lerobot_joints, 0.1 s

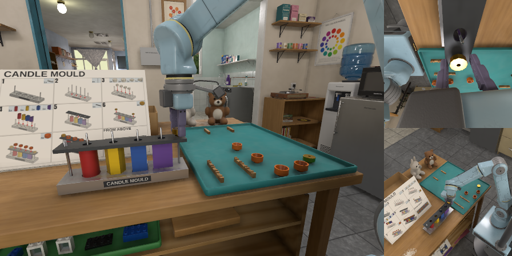R joints 0 15 45 111 -31 69 -71, 388 247 116, -1 0 -100, 98 21 -1, 38. Torso joints 350. Base. Camera -26 321 232, 94 -23 -25, -24 -97 -1
{"j1.pos": 0.4, "j2.pos": 15.2, "j3.pos": 44.9, "j4.pos": 111.2, "j5.pos": -31.4, "j6.pos": 69.2, "j7.pos": -70.9, "grip.pos": 52, "t1.pos": 349.6, "forward.pos": 0.0, "left.pos": 0.0, "turn_left.pos": 0.0}

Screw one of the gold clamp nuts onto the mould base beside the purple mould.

{"j1.pos": 6.6, "j2.pos": 16.4, "j3.pos": 51.6, "j4.pos": 111.5, "j5.pos": -34.2, "j6.pos": 69.8, "j7.pos": -94.2, "grip.pos": 52, "t1.pos": 349.2, "forward.pos": 0.0, "left.pos": -0.2, "turn_left.pos": 0.0}
